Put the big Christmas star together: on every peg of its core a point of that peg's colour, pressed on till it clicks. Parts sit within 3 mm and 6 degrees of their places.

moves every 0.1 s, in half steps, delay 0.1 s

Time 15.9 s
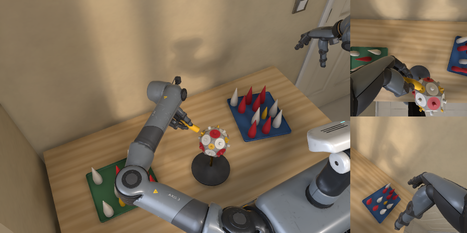C551 R622680467499600501453499588096t517487622i529606623m506607625r482607621e691690405 L508736431572563473553424463009t517466624i525438624m506443625r486457556e470688345

L510506497
L508506496
L506508494
L508506496t501482494m500513493
L510506497
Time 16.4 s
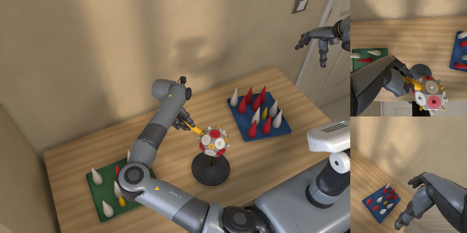C551 R622680467499600501453499588096t517487622i529606623m506607625r482607621e691690405 L510738430571564471553424463009t517466624i525438624m506443625r486457556e470689345

L510506497
L508508496
L508506496
L508506496
L510506497
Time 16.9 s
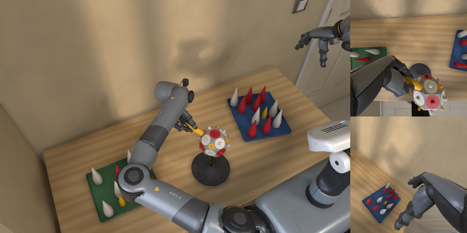C551 R622680467499600501453499588096t517487622i529606623m506607625r482607621e691690405 L512740429571564471553424463009t516466624i525438624m506443625r486457556e470689345

L510508495t502481493
L515510495t502478492i499510496m500514492
L517512493t503475490i499512495m500515491
L520514492t503474489i499513495m500516491
L500500500i499512496m500515492
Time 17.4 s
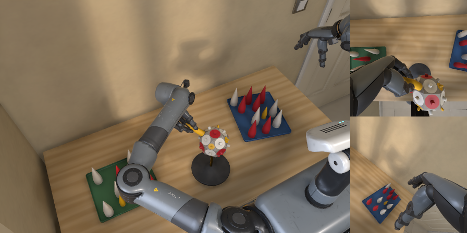C551 R621680467500600501453499588096t517487622i529606623m506607625r482607621e691690405 L513740429571564472553424462009t517467624i525439624m506444624r486457556e470689344

L500500500t503471488m500512494
Lm500512494
hold
hold
R499500502
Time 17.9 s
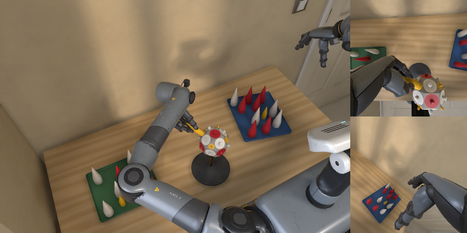C551 R622680467499600501453499588096t517487622i529606623m506607625r482607621e691690405 L513740429571564471553424462008t517466623i525438624m506444624r486457556e470689345

L500502500
L497500501
L495498502
R498500499
hold
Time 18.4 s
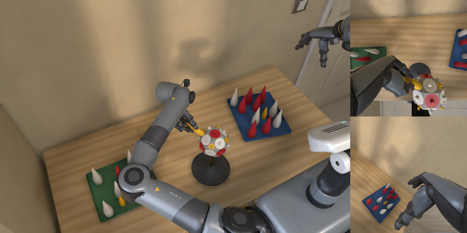C551 R622680467499600501453499588096t517487622i529606623m506607625r482607621e691690405 L513740429571564470553424463008t517466623i525438624m506444624r486457556e470690345

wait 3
Rr500498500
Rr502475501 Lt503473489m500513493
Rr505446485
Rr504441460
Rr502461447
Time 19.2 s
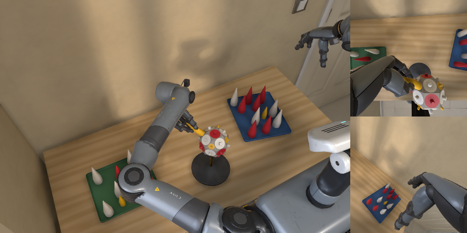C551 R622680467499600501453499588096t517487622i529606623m506607625r486565615e691690405 L513740429571564470553424463008t517466623i525438624m506444624r486457556e470690345

Rr501486465
hold
Rr500500495
R499506504t500503501i500497501m500497500r500501496 Lt502481493i499510497m500510495
R496526516t500508502i499492501m500491500 L497500501t500494498i500503499m500503498
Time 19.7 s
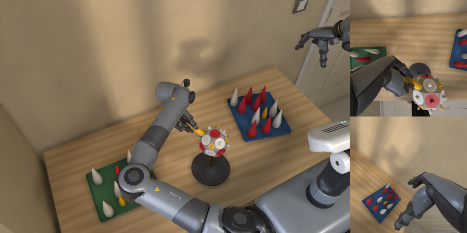C551 R622680467499600501453499588096t517487622i529606624m506607625r487540569e691691405 L513740429571564470553424463008t517466623i525438624m506444624r486457556e470690345

R493550531t500512502i499489501m500488500 L495498502t500501500i500499500m500499500
R489574549t500511501i499488500m500488500 L482488508t500501500i500499500m500498500
R487590559t500511500i499489500m500488500 L463474514t500501500i500498500m500498500
R486600563t500509500i499489500m500488500 L444456520505506504500t500502500i500497500m500497500
R487604565t500510500i500495500m500490500 L441440521511514510500t500506500i501493500m500491500r500501502
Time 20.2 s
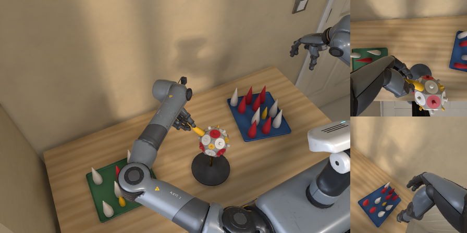C551 R620695477500600500453500588073t517501624i528590625m506592625r487541567e691695406 L509737431571564471553424463012t517467623i525437624m506442624r486457556e470689345

R487606565t500504500i500496500m500495500 L467420514520524520500t500511500i501489500m500486500r500501505
R487606565t500503500i500496500m500497500 L504416501528534527500t500503500i500497500m500495500r500501505
R490604564t500502500 L541434487532538531500t500505500i500495500m500495500r500501505
R489604566t500503500 L568456478532540531500t500508500i501492500m500492500r500501505e492474474
R484604567t500500499m500499500 L578476473532540531500t500514500i501486500m500486500r500501504e492478474
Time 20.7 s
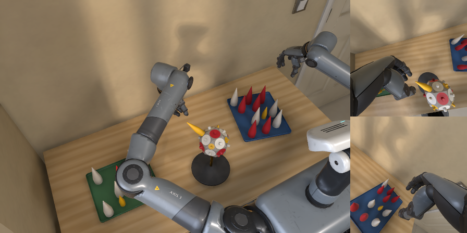C551 R617724495500600500453500588055t517510624i527582625m506582625r487541567e687704410 L504719433549582471553445436029t517475624i526428625m506432624r487458562e470681343

R484604567501500498500t500507499i500496499m500496499r500500498 L580490473532540529500t500517500i502483500m500483500r500501503
R484604567t500501500i500500499m500499500r500499500 L582502472532538529500t500518500i502483500m500482500r500501502
R483602566i500501500m500501500 L581514470532538529500t500514500i501488500m500486500
R484598562r500500501 L574534471529536525500i500495500m500492500
R489588555 L566552475524530521500i500501500
